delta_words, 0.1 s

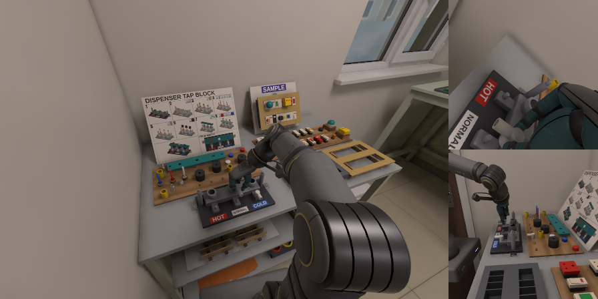R 48 454 367, 0 100 1, -99 0 -14, 5, tips 13 26 105, 13 52 106, 6 37 58. Camera 538, 0 62 79, 100 0 0

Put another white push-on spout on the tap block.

R left 3 down 19 near 11 tipaway 0 close 5t501505499i500496499m500500500
